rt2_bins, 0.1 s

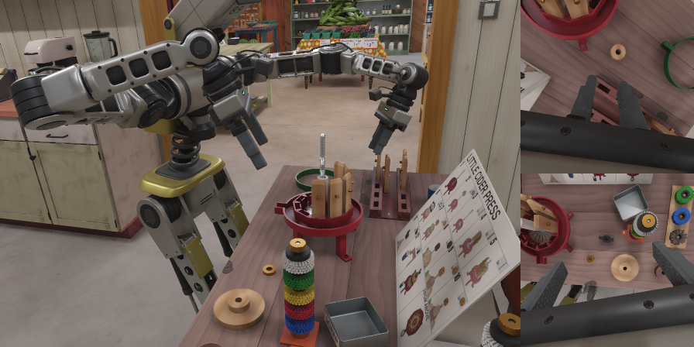R 426 -296 1126, 37 21 -91, 49 -87 0, 110. L 515 169 978, -34 -25 -91, -60 80 0, 28. Base. Camera 802 -896 1394, -49 77 -41, 86 51 -6

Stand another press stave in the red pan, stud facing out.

0 128 128 128 128 128 128 0 133 142 124 128 128 155 190 128 128 128
